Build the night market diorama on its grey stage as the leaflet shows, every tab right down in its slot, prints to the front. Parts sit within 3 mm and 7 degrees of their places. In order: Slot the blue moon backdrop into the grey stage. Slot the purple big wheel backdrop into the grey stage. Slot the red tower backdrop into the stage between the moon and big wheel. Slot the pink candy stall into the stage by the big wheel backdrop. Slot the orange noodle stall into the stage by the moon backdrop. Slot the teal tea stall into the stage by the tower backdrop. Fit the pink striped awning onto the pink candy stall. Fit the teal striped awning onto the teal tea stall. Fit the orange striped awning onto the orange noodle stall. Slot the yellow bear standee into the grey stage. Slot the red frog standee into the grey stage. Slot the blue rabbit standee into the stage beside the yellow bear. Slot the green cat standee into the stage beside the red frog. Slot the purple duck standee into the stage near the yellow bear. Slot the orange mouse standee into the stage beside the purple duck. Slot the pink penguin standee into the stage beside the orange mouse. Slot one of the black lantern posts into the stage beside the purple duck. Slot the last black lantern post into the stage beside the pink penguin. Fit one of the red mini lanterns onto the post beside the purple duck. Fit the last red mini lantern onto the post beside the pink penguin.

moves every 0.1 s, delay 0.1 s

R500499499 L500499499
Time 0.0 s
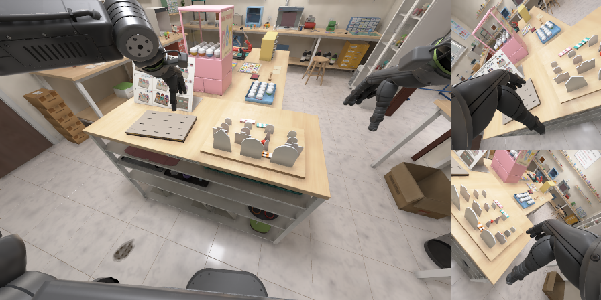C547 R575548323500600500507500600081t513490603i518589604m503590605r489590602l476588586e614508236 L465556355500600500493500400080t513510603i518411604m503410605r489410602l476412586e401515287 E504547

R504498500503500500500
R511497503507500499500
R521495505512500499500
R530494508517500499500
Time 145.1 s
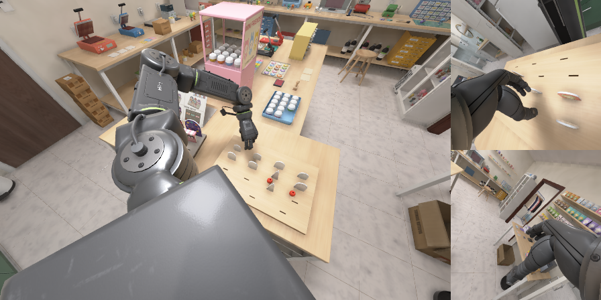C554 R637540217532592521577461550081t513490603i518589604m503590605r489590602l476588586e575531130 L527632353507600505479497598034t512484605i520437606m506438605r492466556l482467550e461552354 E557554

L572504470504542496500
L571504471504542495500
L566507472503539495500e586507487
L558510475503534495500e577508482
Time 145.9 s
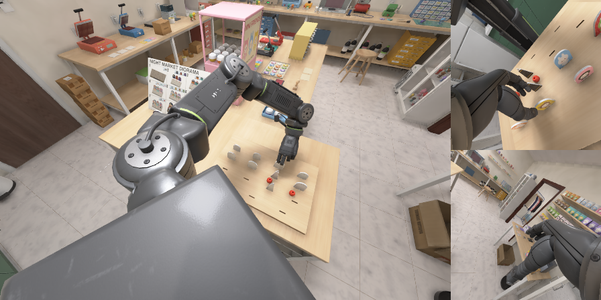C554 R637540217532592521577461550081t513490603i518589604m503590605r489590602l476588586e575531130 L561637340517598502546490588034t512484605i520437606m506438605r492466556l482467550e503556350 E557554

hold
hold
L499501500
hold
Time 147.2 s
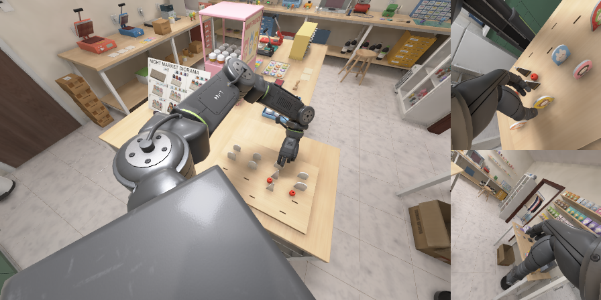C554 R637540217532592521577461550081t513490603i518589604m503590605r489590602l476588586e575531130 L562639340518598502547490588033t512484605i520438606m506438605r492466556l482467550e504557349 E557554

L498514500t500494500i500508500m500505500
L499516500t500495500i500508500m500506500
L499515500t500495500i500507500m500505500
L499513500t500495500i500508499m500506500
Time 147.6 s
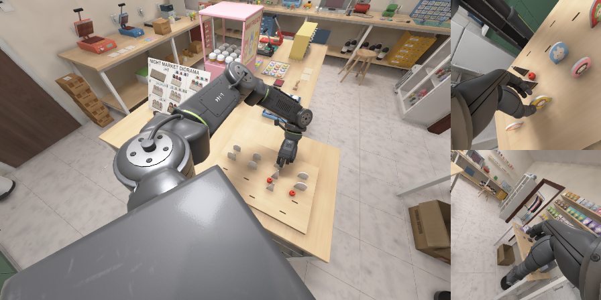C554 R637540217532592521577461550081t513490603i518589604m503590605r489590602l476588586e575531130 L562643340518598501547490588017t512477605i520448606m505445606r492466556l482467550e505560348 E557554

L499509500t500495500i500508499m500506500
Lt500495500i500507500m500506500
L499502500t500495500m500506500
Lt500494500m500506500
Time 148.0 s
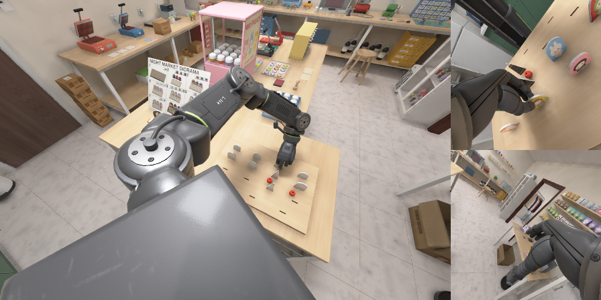C554 R637540217532592521577461550081t513490603i518589604m503590605r489590602l476588586e575531130 L562646340518598502547490588004t513471605i520456606m506452606r492466556l482467550e506562348 E557554

L499498500t500497499i499503499m500501499
L499496500t501493497i499505498m500502498r500500499l500500499
L499493500r500500497l500500498
L499489500t501492498i499506498m499503499e501493501
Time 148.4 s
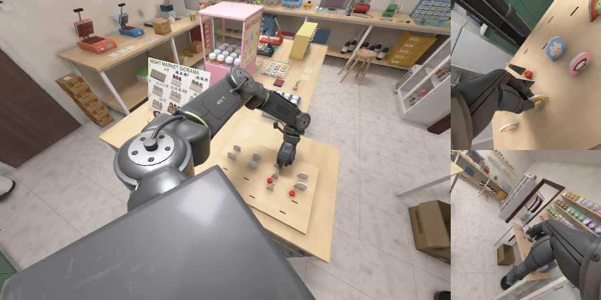C554 R637540217532592521577461550081t513490603i518589604m503590605r489590602l476588586e575531130 L562646340518598502547490588001t512470605i520456606m506455605r492466555l482467550e506562348 E557554

L498486500i498506498l501500498e501489501
L498483499r500500498l501500498e498489502
L499483499e497491502
L499484500e498492502
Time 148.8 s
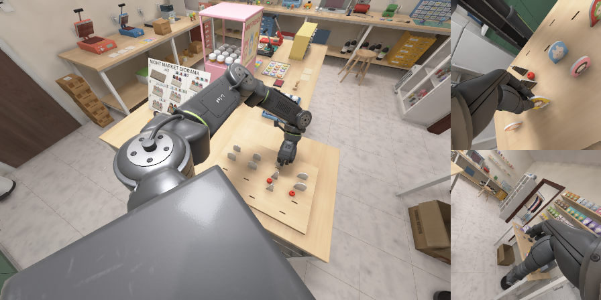C554 R637541217532592521577461550081t513490603i518589604m503590605r489590602l476588586e575532130 L562642340518598502547490588000t512469605i520458606m505455605r492466552l483467547e505559349 E557554

L499487500r500499498l500499499
L499490500
L499493500
hold
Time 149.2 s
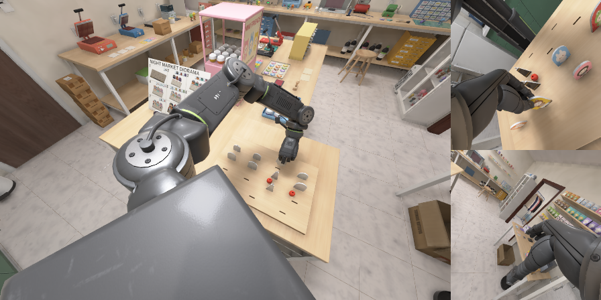C554 R637541217532592521577461550081t513490603i518589604m503590605r489590602l476588586e575531130 L562638340518598502547490588000t512469605i520458606m505455605r492465550l483466546e504556349 E557554

hold
hold
hold
L497491500500498500500
L495484500500494500500
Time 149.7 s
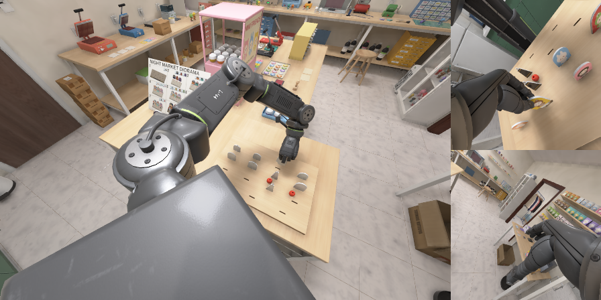C554 R637541217532592521577461550081t513490603i518589604m503590605r489590602l476588586e575531130 L562638340518598502547490588000t512469605i520458606m505455605r492465550l483466546e503556349 E557554

L490477502500489500500
L483475504499483500500
Re500497501 L471477507499475500500e454484513
L460481510499466500500e439486513
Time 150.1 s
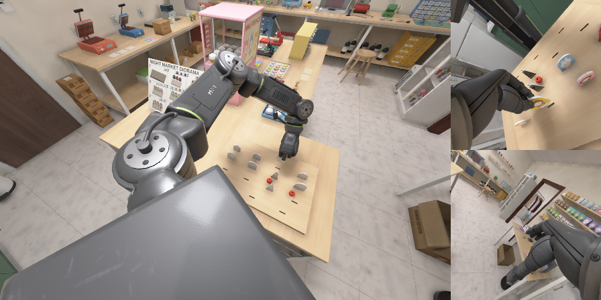C554 R637541217532592521577462550081t513490603i518589604m503590605r489590602l476588586e575531130 L558631341518598504535490593000t512469605i520458606m505455605r492465550l483466546e494551353 E557554

L453487512498461500500e426492510
L449492512498458500500e421501505
L448494513498457500500
L448495513498456500500
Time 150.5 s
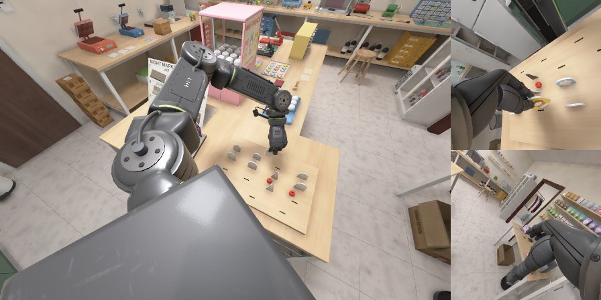C554 R637541217532592521577461550081t513490603i518589604m503590605r489590602l476588586e575531130 L546627344515598510499490600000t512469605i520458606m505455605r492465550l483466546e476549355 E557554

L448496513498456500500
L447496513498456499500
L446497513498457499500
L445496514498457499500
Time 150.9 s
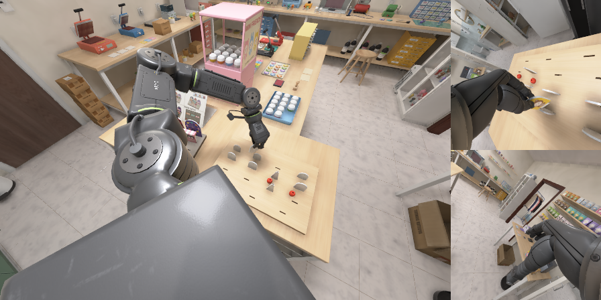C554 R637541217532592521577461550081t513490603i518589604m503590605r489590602l476588586e575531130 L527625350509599515446492584000t512469605i520458606m505455605r492465550l483466546e443553348 E557554

L444496515499457499500
L443496515499456499500e436516450
L441496516499456499500
L439496516499456499500
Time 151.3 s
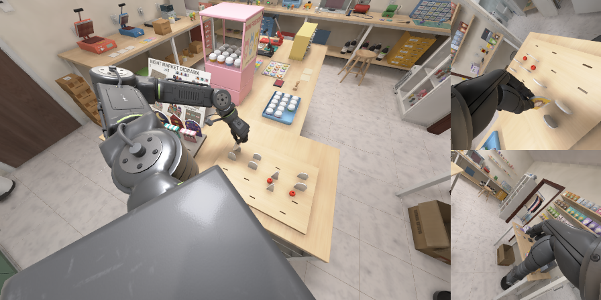C554 R637541217532592521577461550081t513490603i518589604m503590605r489590602l476588586e576531130 L509624355502599516413494549000t512469605i520458606m505455605r492465550l483466546e421558333 E557554

L437496516500457499500
L435496517500457499500e460504440
L432495519500457499500e466503440
L429495520500456499500e472501442
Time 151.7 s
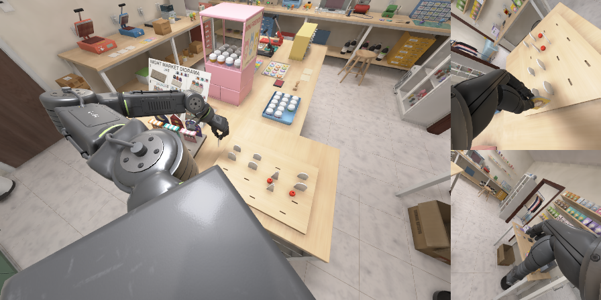C554 R637541217532592521577461550081t513490603i518589604m503590605r489590602l476588586e576531130 L488623361496599515400496502000t512469605i520458606m505455605r492465550l483466546e407560314 E557554

L425495521501456499500e477500443
L422496521501456499500e482491450
L418496522501457499500e487472462
L415495523501458499500e492454474
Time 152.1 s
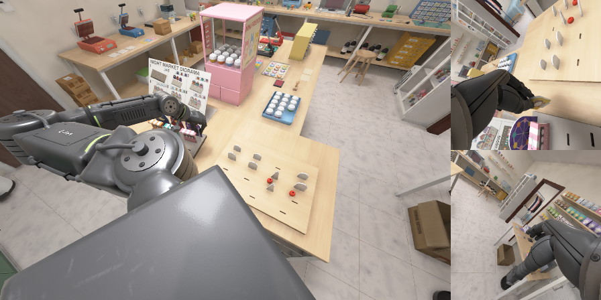C554 R637541217532592521577461550081t513490603i518589604m503590605r489590602l476588586e576531130 L465622368492599512411498454000t512469605i520458606m505455605r492465550l483466546e401557297 E557554

L413495524502459499500e498444487
L413496526502460500500e501451494
L416501525502463500500e505462505
L421510524502467500500e504481508
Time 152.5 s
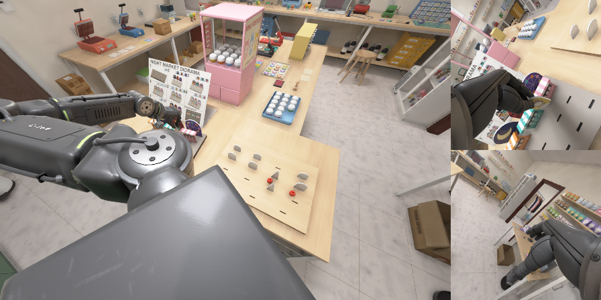C554 R637541217532592521577461550081t513490603i518589604m503590605r489590602l476588586e576531130 L437621375489599508441500419000t512469605i520458606m505455605r492465550l483466546e400542294 E557554

L434524519502472500500e502503510
L448536515502478501500e499524507
L466541510501484501500e498536505
L481541506501490501500
